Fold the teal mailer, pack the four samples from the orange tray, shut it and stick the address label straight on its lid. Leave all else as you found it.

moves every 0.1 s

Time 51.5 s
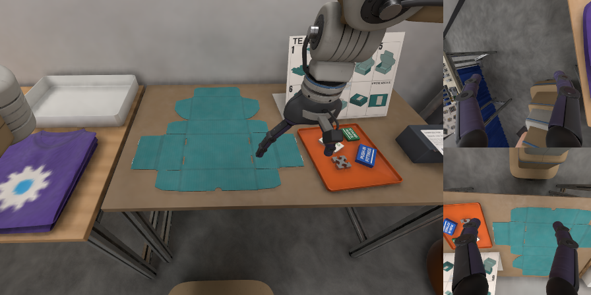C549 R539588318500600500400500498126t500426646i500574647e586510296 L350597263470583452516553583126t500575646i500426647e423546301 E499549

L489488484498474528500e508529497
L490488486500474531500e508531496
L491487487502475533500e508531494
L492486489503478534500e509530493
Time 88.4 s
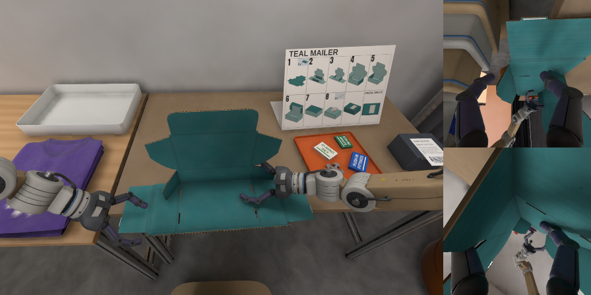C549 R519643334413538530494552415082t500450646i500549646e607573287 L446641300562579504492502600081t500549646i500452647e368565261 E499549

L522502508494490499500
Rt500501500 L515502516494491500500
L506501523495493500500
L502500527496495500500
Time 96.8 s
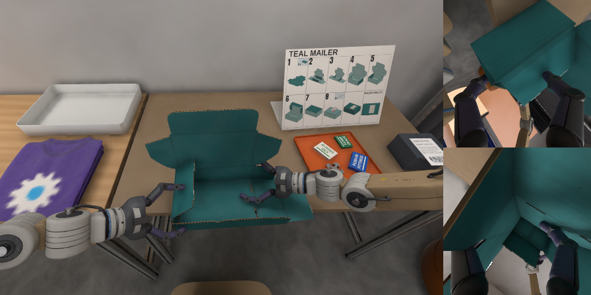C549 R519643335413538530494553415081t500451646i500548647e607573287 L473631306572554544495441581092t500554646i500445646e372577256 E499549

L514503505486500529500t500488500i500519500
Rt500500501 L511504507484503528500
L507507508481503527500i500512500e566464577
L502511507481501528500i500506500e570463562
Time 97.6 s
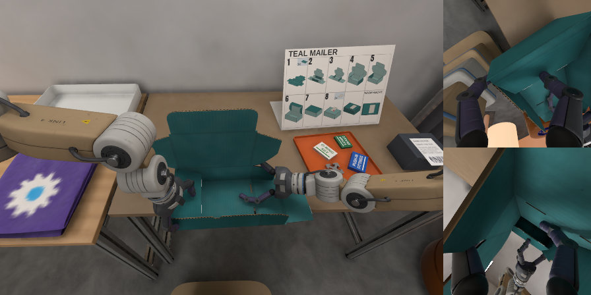C549 R518643334412538530493553415082t500450646i500549647e606573287 L474637307511598516545481587083t500550646i500451647e414552300 E499549

L486500498506525519500t500504500i500496499e539467508
Rt500501499 L487499500507526515500e526480503
L490498501507527512500t500490501i500504500
L493498503507526511500t500490500i500506500
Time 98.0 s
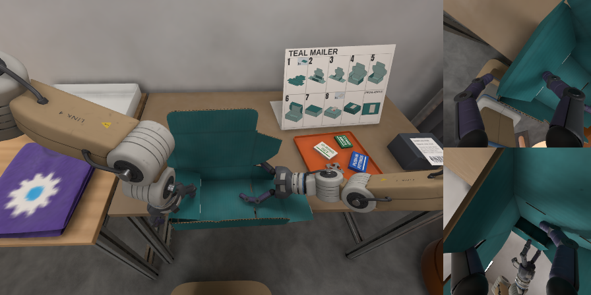C549 R518643334412538530493553415081t500451646i500548647e606573286 L469636308499597525578485561086t500551646i500449646e426541302 E499549

L497498504506523509500t500485500i500513500
L499498505506521508500t500490500i500512500
Ri500516498 L500498505506520508500i500512500
L500498506506519508500t500494500i500511500
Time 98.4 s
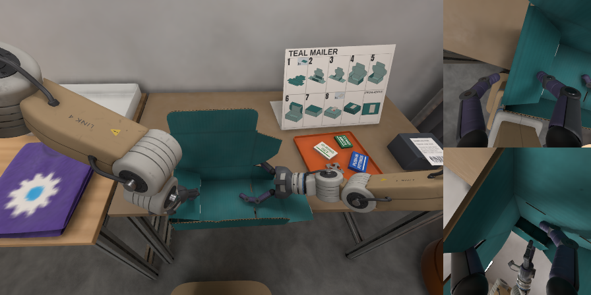C549 R518643334412538530493553415081t500451645i500548647e606573286 L469635311496594535594491533063t500542646i500463646e431539302 E499549

Rt500500501 L500498506506519508500t500494500i500512500
L500498506506519507500t500489500i500512500
L500499505505514506500t500488500i500505500
L499499502503507503500t500488500i500505500
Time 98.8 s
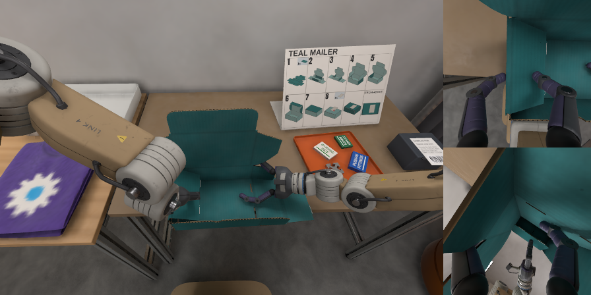C549 R518643334412538530493553415081t500450646i500549647e606573287 L470635314497590542599499510044t500534646i500474646e434539302 E499549

Lt500498500i500501500
Ri500516498 Lt500489497i500518495
Lt500491498i500515496
L499502503502500501500t500494498i500509498
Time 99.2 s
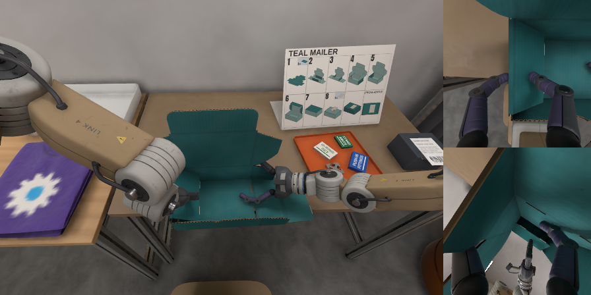C549 R518643334412538530493553415081t500450646i500549647e606573286 L469635314497590543600499510032t500528645i500480646e434539302 E499549

L500506509506501501500t500496499i500507498
L499510515509501501500t500495499i500509498
L499512518511501501500t500495500i500511498
L499512518511501501500t500495500i500512497
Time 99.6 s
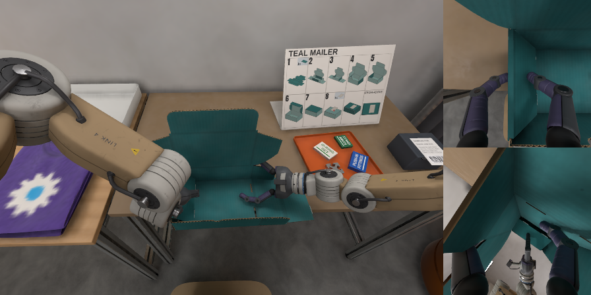C549 R518643334412538530493553415081t500450646i500549647e606573287 L469639321496584554600500508027t500525645i500481646e437543302 E499549

L500511517511501501500t500494499i500514496
L500511517510502501500t500493498i500516495
Rt500501500 L500510516510502501500t500495499i500514496
Rt500501499i500517498 L499508512508501500500t500494499i500519494
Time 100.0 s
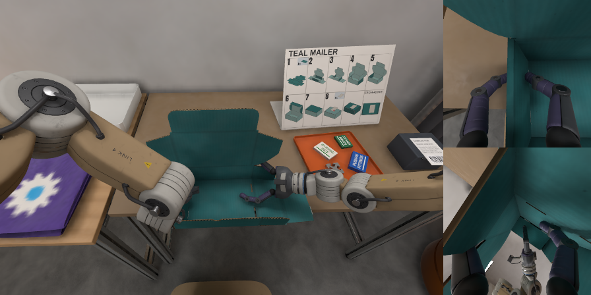C549 R518643335412537531493553415081t500450646i500548647e606573287 L468642327495577564600501506022t500521644i500483645e440549301 E499549

L497506506505500500500t500493499i500520493
L496504503t500492498i500520492
L497503501t500491498i500520492
L498502501t500490497i500519492
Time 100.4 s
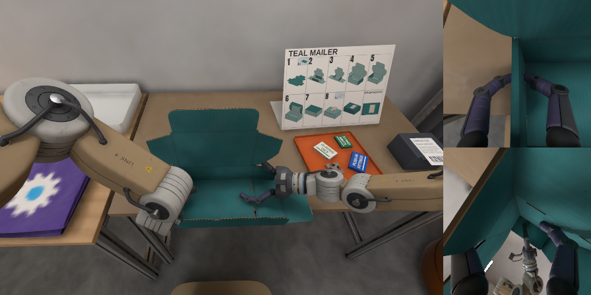C549 R518643335412537531493553415080t500451645i500548647e606573287 L466644329495574567600501506012t500518644i500490643e440551301 E499549

L499501500t500489497i500518493
Lt500489496i500519492
Rt500500501 Lt500488495i500520491
Lt500487495i500521490
Rt500500501
Lt500486495i500523489
Ri500518497 Lt500485494i500524488
Lt500484493i500525487
hold
Lt500483493i500527486
Lt500482492i500528485
Rt500501500 Lt500481492i500529484
hold
Lt500480491i500530482
Ri500518498
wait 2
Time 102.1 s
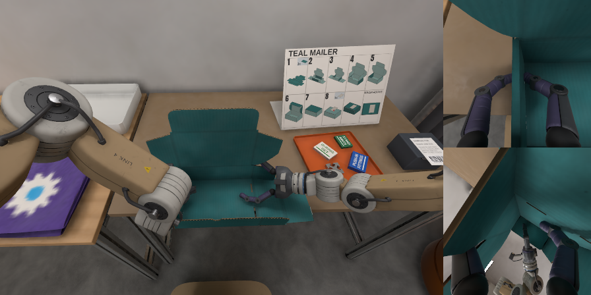C549 R518643335412537531493553415081t500451646i500549647e606573287 L466644329495574567600501506010t500517644i500491643e439551301 E499549

L500502500501500499500t500485494i500524488
L500502500502500499500t500489496i500519492
L500504500502500500500t500492497i500515494
L500507500502500500500t500494498i500512496e500510498
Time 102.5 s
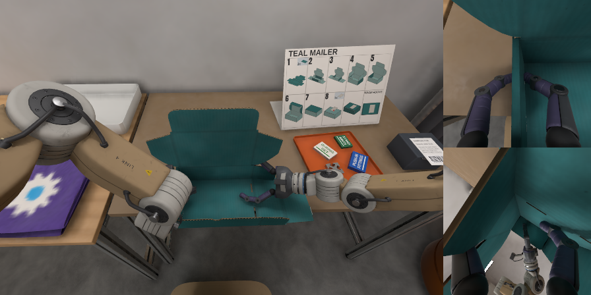C549 R518643335412537531493553415081t500451646i500549647e606573287 L466645329496572569600501505011t500518644i500490644e440552301 E499549

Rt500501499 L500509500t500496499i500510497e497511498
L500509500t500497499i500509497e495511498
L500507499t500497499i500508497e495510498
L500507499t500498500i500507498e495511497
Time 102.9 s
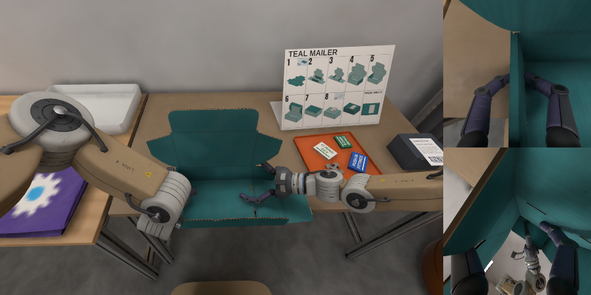C549 R518643335412537531493553415080t500451645i500549647e606574287 L466647329496572569600501506013t500519644i500489645e438556300 E499549

Rt500499500 L500507499e495510498
Li500507498e496511497
Rt500499501 L499506499
Lt500498499
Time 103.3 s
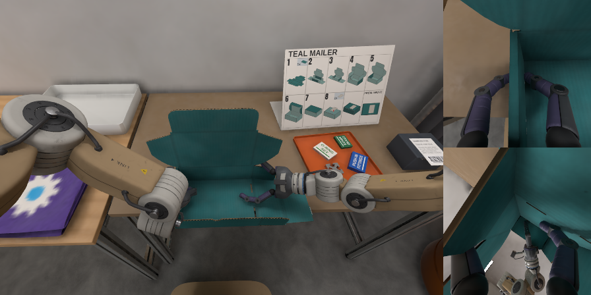C549 R518643335412537531493553415082t500450646i500549647e606574287 L466647329496574568600500505014t500519645i500488645e435557301 E499549

Li500507497
hold
L499506500i500506498
Rt500501500 L499507500
L499508500
Lt500497500i500507498
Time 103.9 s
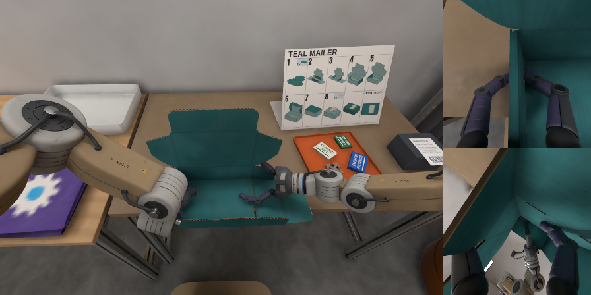C549 R518643335412537531493553415082t500450646i500549647e606574287 L466648329496574567600500505015t500519644i500488645e435557301 E499549

L499508500
hold
Rt500501500 Lt500497499i500508497
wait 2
L499509500
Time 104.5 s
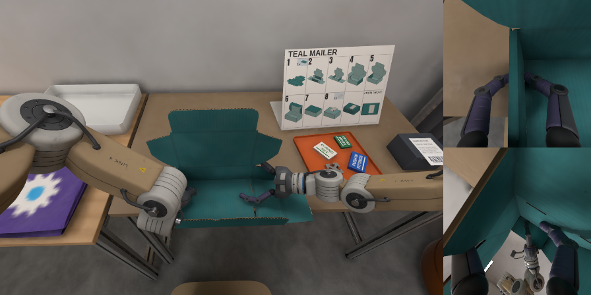C549 R518643335412537531493553415081t500451646i500549647e606574287 L466648329496575567600500505014t500519645i500488646e434557301 E499549

L499510500e502516496
Le502517495
hold
hold
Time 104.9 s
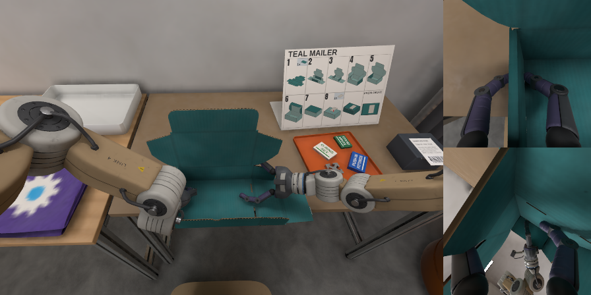C549 R518643335412537531493553415081t500451646i500549647e606574287 L467648329496575566600500505014t500519645i500488646e433558301 E499549

L499506501t500490497i500517493
L499502501t500482492i500529484
Ri500519497 L499499501t500477489i500535478
L499496501
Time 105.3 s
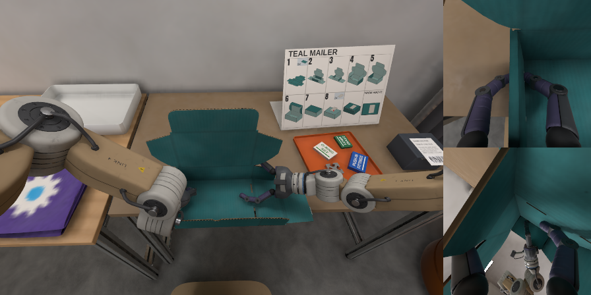C549 R518643335412537531493553415081t500451646i500549647e606573287 L466648329496575566600500505012t500518645i500490645e433558300 E499549

Lt500476488i500535477
Ri500518497 L500496500i500535478
Lt500481492i500528484
Lt500485494i500523488
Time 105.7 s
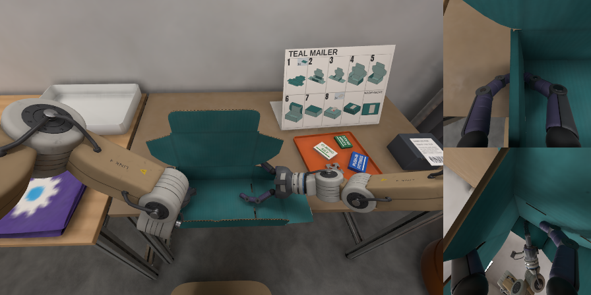C549 R518643334413538531493553416081t500451646i500548646e606573286 L466647329496573568600500506011t500518645i500490646e434559300 E499549

Lt500491497i500516493
hold
hold
L499497499502500500500i500517492
Ri500519497 L499496499503500500500
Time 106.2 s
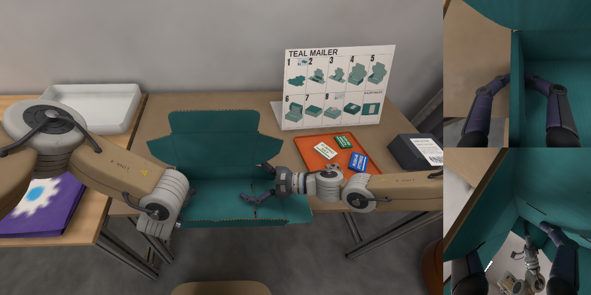C549 R518643334413538531493553415081t500451646i500548646e606573286 L466647329496572569600500505012t500518645i500490646e434559300 E499549

hold
Ri500519498
hold
Ri500520498 L499498499
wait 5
L498497499
hold
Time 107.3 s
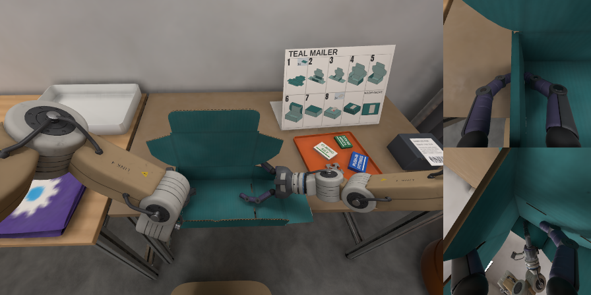C549 R518643334412538530493553415081t500451646i500549647e606573286 L466646329496571570600500506012t500518645i500490646e435559300 E499549

L498497499t500488496i500517492
Lt500485494i500521489
Lt500482493i500524487
L498498499t500486494i500520490
Lt500495498i500507497
Lt500502500i500499500
Lt500503500i500497500
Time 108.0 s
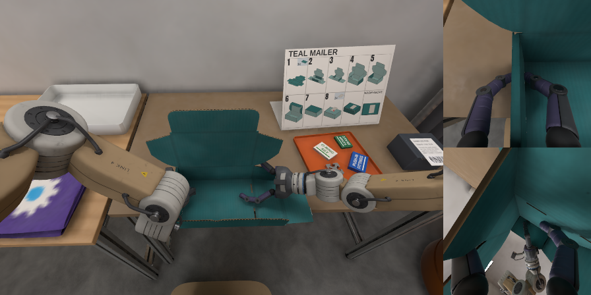C549 R518643334412538530493553415081t500451646i500549647e606573286 L466646329496571570600500506013t500520646i500490646e434559300 E499549

Lt500505500i500495500
Lt500506500i500487500
Lt500506500i500489500
Rt500499500 Lt500505500
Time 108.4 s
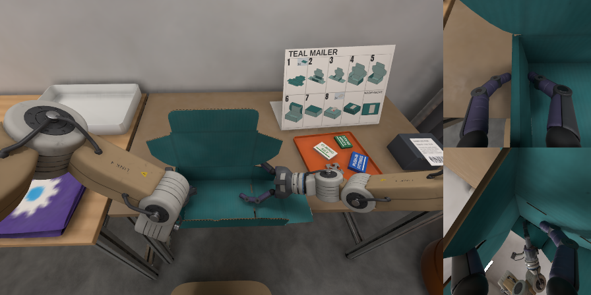C549 R518643334412537530493553415081t500451646i500549647e606573286 L466646329496571570600500505031t500528646i500480646e434559300 E499549

L499500498499499500500
L500501496493499502500
L501502493486499504500t500499500
L501502492484500505500t500498500
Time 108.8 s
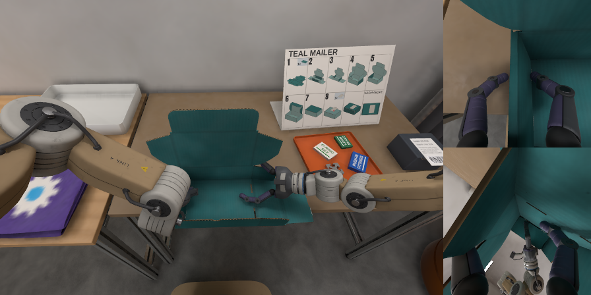C549 R518643334412537530493553415081t500451646i500549647e606573286 L466647328493577563600504507038t500531646i500477646e434557300 E499549

L502502493485500504500t500501500i500505501
L500501496t500497499i500503499
L498499498497500501500t500488497i500515495
Lt500478493i500527487
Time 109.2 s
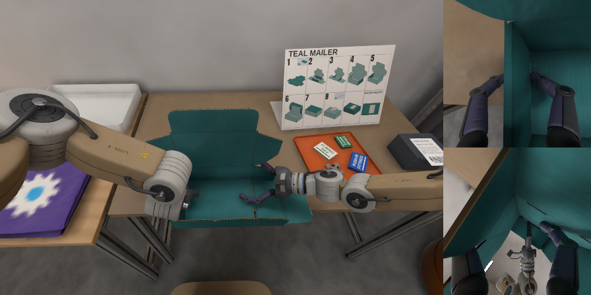C549 R518643334412537530493553415081t500451646i500549647e606573286 L466648326490585552599508506030t500529645i500482645e434555301 E499549

Lt500473490i500533482
Lt500483493i500522488
Lt500483494i500526486
Ri500519497 Li500526486
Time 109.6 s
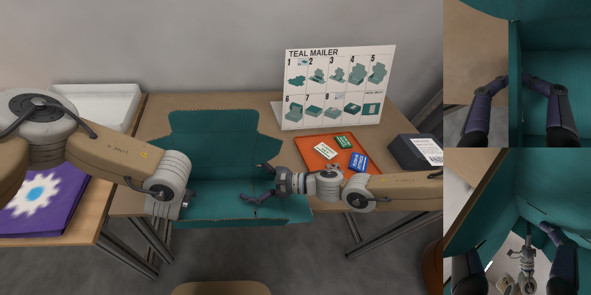C549 R518643334412538530493553415081t500451646i500549647e606573286 L466648326489585552599509506004t500513641i500493641e434555301 E499549

Lt500485494i500528484
Lt500484493i500529482
Lt500483493i500530482
hold
Lt500483492i500530481
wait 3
L502500500503500498500t500488495i500523487
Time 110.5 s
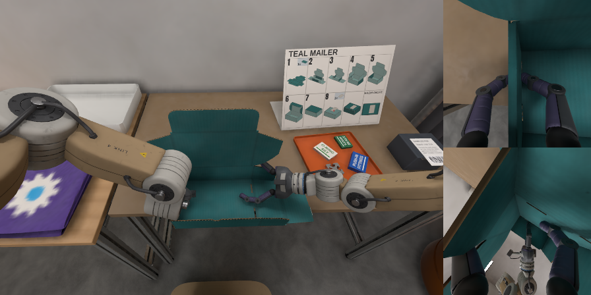C549 R518643334412538530493553415081t500451646i500549647e606573286 L466648326489585552599509506003t500513643i500493643e434555301 E499549

L502500500506500496500t500492497i500518491
L501500499509500495500t500495498i500515493
L501501499510500495500t500497499i500512495
L502502499508500496500t500498500i500510496
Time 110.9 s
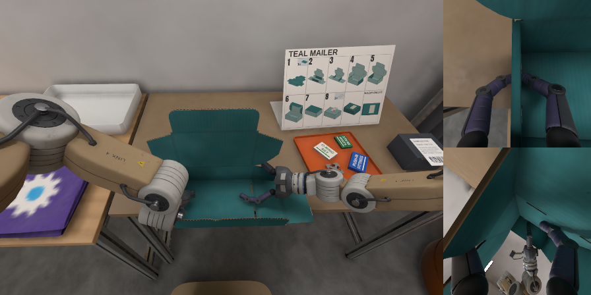C549 R519643335412538530493553415081t500451646i500549647e606573287 L466648326494579561600503506004t500514643i500493643e433557300 E499549

L502502499506500497500t500499500i500509497
L502503499504500498500i500508497
Ri500520496 L502504499t500501500i500508497
L501504499i500508497
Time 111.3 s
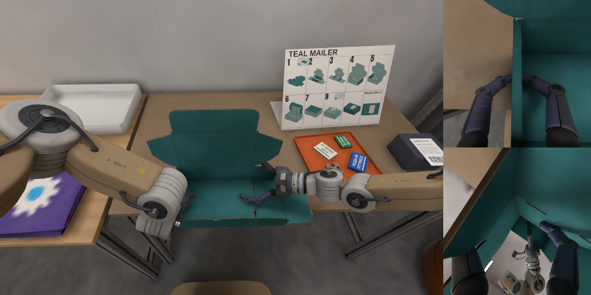C549 R518643335412538530493553415081t500451646i500549647e606573287 L466648326495577564600501506006t500514644i500492644e433559300 E499549

L501504499i500508497
L501504499i500507497
Ri500519497
Li500508497
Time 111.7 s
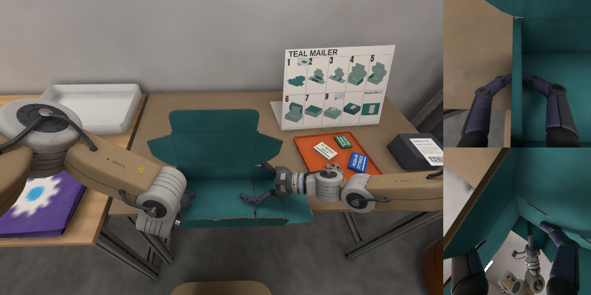C549 R518643335412537531493553415082t500450646i500549646e606573287 L466649326496577564600500506008t500515644i500491644e433559300 E499549

Lt500498499i500506498
hold
Ri500519498 L501505499
L501506499t500499500
Li500506498
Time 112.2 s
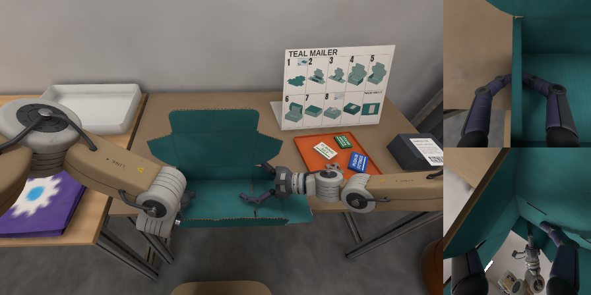C549 R518643335412537531493553415082t500450646i500549646e606573287 L466649326496577563600500506007t500514644i500491644e432559300 E499549

hold
hold
Rt500501500 L499501500503500500500i500503499
L498498500502500500500i500501500
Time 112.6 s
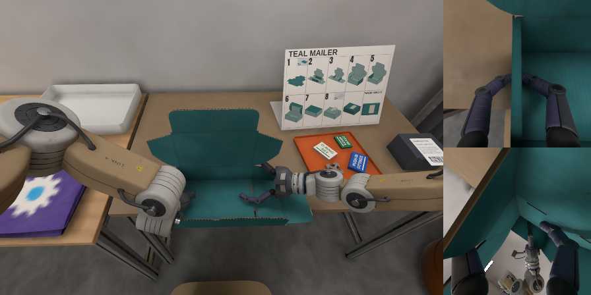C549 R518643335412537530493553415082t500451646i500549646e606573287 L466649326496578562600500506008t500515644i500490645e432558300 E499549

Rt500501499 L499496500t500502500i500498500
L499494499t500504500i500496500
L499489497500500500500t500510501i500488501
Rt500499500 L499482496498500500500t500508501i500487501
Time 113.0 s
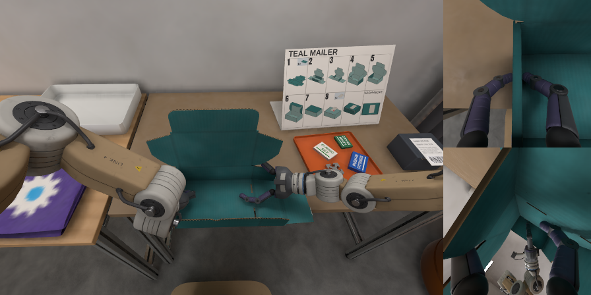C549 R518643334412537530493553415080t500452645i500549646e606573286 L466647326496577563600500506013t500517644i500488645e432557300 E499549

Ri500519498 L500475494497501500500t500505501e501477504
L500472493496501500500t500502501i500494501e505467504
L500468492495501500500e505458504
L500466492494501500500t500501501e504452501
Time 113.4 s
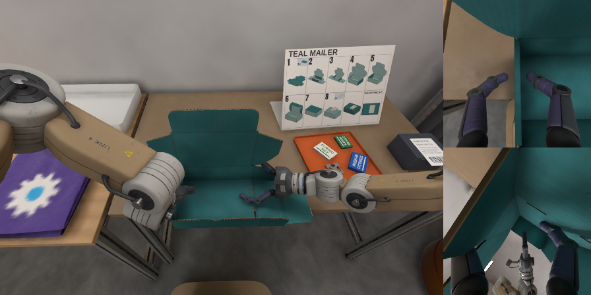C549 R518643334412537530493553415081t500451645i500549647e606573286 L466637323497581559600500505032t500525646i500476646e433544302 E499549

L500463491493501500500e501450498
Rt500499501 L502467492493503500500t500506500i500494500e493459496
L517480493492513501500
L532494496492524502500t500505500
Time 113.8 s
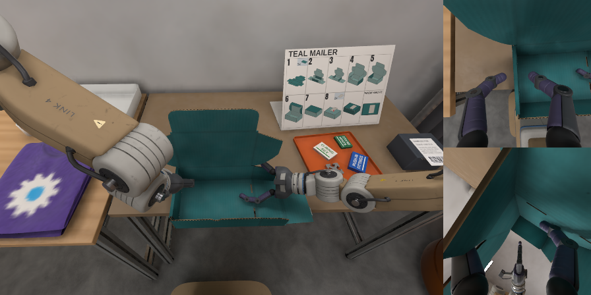C549 R518643334412538530493553415082t500450646i500549647e606573286 L469623320501586550600501496041t500529646i500472646e432528301 E499549

L540505499492528502500t500508500i500491500
L539511501493526501500t500506500i500494500
L529522503496517500500t500512500i500488500
L519532506498508499500t500505500i500495500
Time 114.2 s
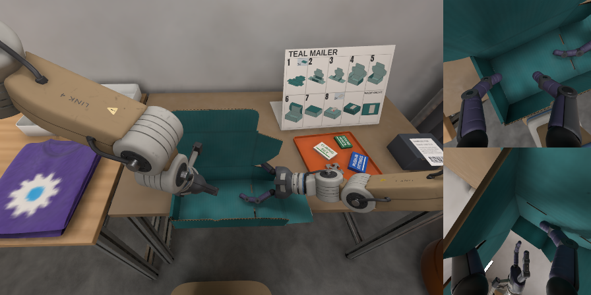C549 R518643334412538530493553415082t500450646i500549647e606573286 L485629320514591539593502463057t500538646i500464646e432533302 E499549

Rt500501500 L511536507t500510500i500489500
L505532508t500507500
L502528506
L499523504t500504500i500495500
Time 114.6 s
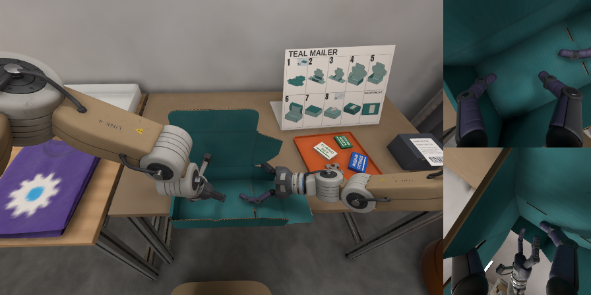C549 R518643334412538530493553415082t500451646i500549647e606573286 L488643324515591538592501461077t500547646i500454647e435544302 E499549

Rt500500499 L498517502
Ri500518497 L499513500
L499510500
L499508499
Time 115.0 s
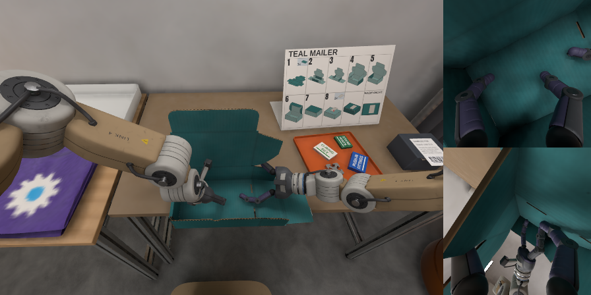C549 R518643334412538530493553415081t500451646i500549647e606573286 L488649325516591538592501461082t500549646i500451646e435549302 E499549

L499507499
Ri500519497
hold
Rt500500501
R501507497t500497501i500522496
R501503497
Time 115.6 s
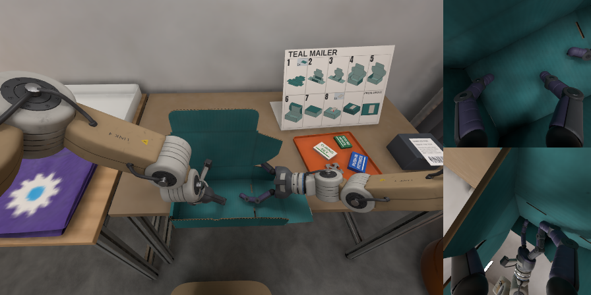C549 R518643335412538530493553415082t500450646i500549647e606574287 L488649325516591539592500461082t500549646i500451646e435549302 E499549

R501499496500500497500t500497500i500523496 Li500501502
R500496494488501497500 Lt500501501
R500494494477502498500
R508493496477502498500t500501500i500504499
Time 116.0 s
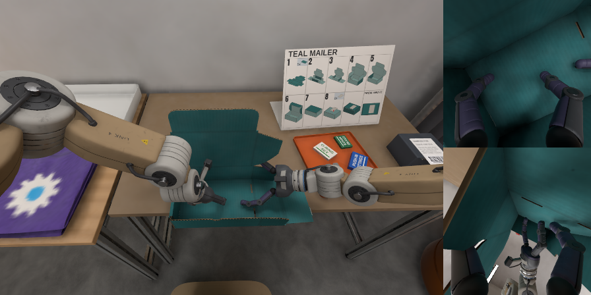C549 R518642333413543525492537407105t500447646i500569644e607570288 L488649325516591539592501461082t500549646i500451646e435549302 E499549

R518494499484501498500t500512500i500475504
R529496501491500498500t500523498i500455501 Lt500501500
R533498502496500498500t500526497i500454498
R532498503494498490500t500524496i500464495
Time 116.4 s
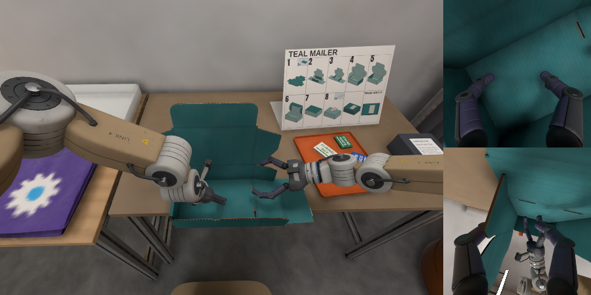C549 R529640334414548518491522403053t500462646i500532646e612565287 L489649325516591539592501461082t500550646i500451646e436549302 E499549

R527499504489496481500t500515497i500483497
R520499507485495475500t500485501i500521503
R515499506484495474500t500477502e472469525
R507498495490497482500t500478502e483482515
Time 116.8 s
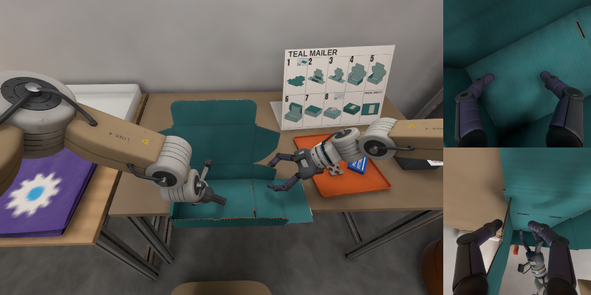C549 R538641336429570505500507400044t500466645i500527646e607552294 L488649325516591539592501461082t500550646i500451646e435549302 E499549

R500498481t500494500
R495499474499499497500t500502500 L499507499
R491499473t500504500
R485499475t500504500
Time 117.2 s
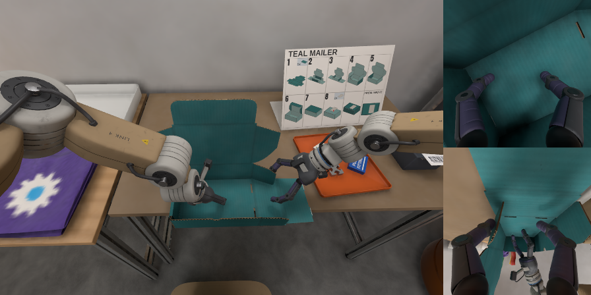C549 R538641327438578499502500400073t500453646i500543647e609549293 L488648325516591539592501461082t500550646i500451646e435549302 E499549

R481499477t500504500
R477499482t500504500 Li500500502
R475499487t500504500 Lt500501501
R475499493
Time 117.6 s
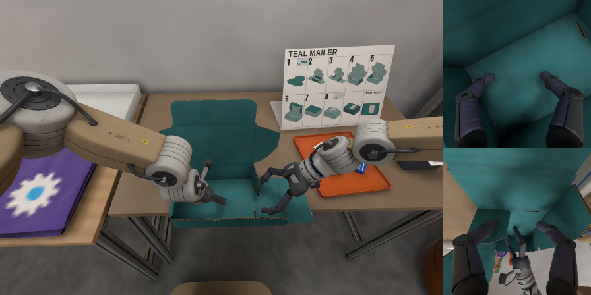C549 R529641320438578498503500400070t500456646i500543647e608550294 L488648325515591539592501461082t500550646i500451647e435549302 E499549

R480499497
R498499500501499500500
R516499502503497501500
R530500503504496501500 Li500499500
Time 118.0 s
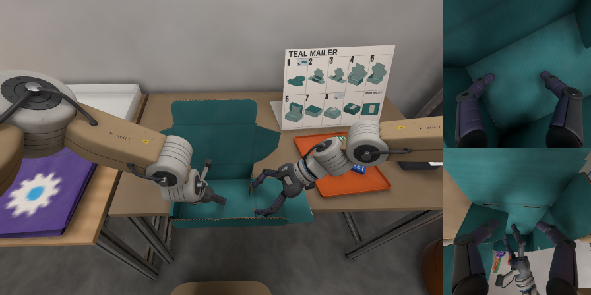C549 R528641319438578498505502400068t500459646i500543647e608550294 L489648325515591539592501461082t500550646i500452647e436549302 E499549

R536501503503495500500t500499501
R540500499503496500500
R540500493t500495500i500504500
R531499479499501500500e527500476 Li500499501
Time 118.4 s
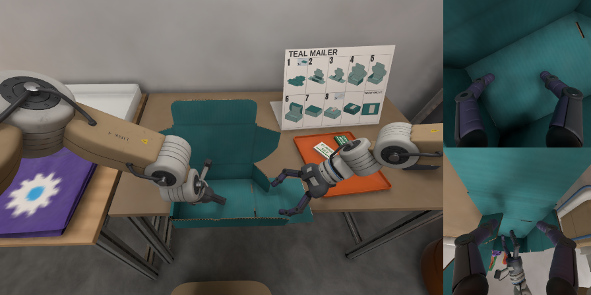C549 R544641319437578499509506401070t500457647i500544647e617549287 L489648325516591539592500461082t500550646i500451646e435549302 E499549

R518497468496504500500t500493500i500505500e526506474
R511497465496505499500t500496500e522505476 Lt500501500
R507498471496504499500e516502481
R503498483e508500490
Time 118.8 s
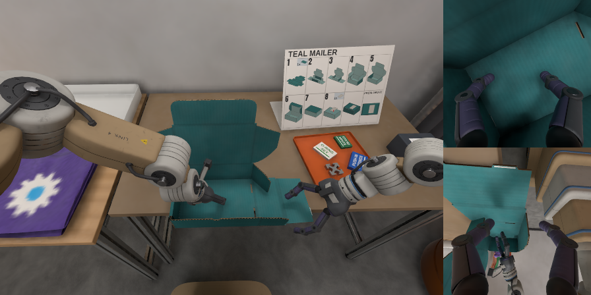C549 R550641306438578499503501400080t500451646i500548647e626550277 L488649325516591539592501461082t500549646i500451646e435549302 E499549

R501499494e502498498
hold
hold
R488500500497504500500
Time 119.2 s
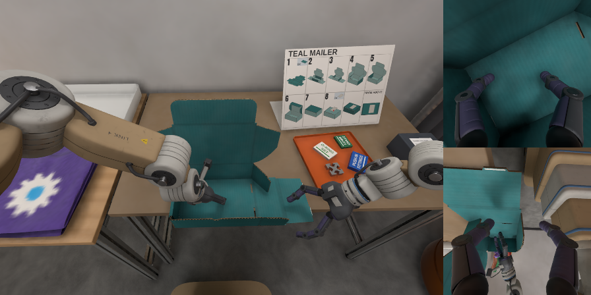C549 R551641305438578498503500400081t500451646i500548647e627549277 L488648325516591539592501461082t500550646i500451646e435549302 E499549

R478501502495507500500
R475501507494508500500
R480501514494508500500
R487501521494507500500
